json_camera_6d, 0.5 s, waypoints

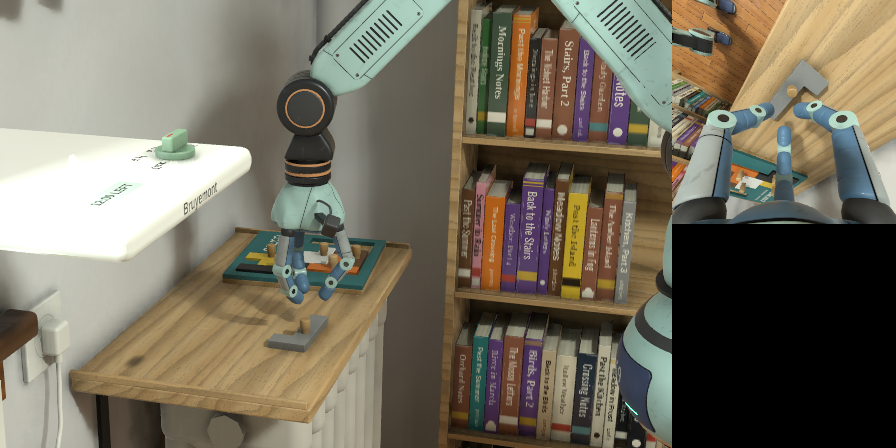R -37 86 1488, 0 95 31, -98 -6 17, 27, tips 0 -21 147, 18 11 146, -18 11 147. Camera 1443, 1 -95 -31
{"arm": {"position": [-0.037, 0.086, 1.488], "rotation": [-0.176, 0.304, -0.936, -0.984, -0.058, 0.166], "gripper": 0.027, "thumb": [0.000, -0.021, 0.147], "index": [0.018, 0.011, 0.146], "middle": [-0.018, 0.011, 0.147]}}

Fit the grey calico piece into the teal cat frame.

{"arm": {"position": [-0.041, 0.099, 1.470], "rotation": [-0.124, 0.297, -0.947, -0.992, -0.048, 0.115], "gripper": 0.027, "thumb": [0.000, -0.021, 0.147], "index": [0.019, 0.011, 0.147], "middle": [-0.019, 0.011, 0.147]}}
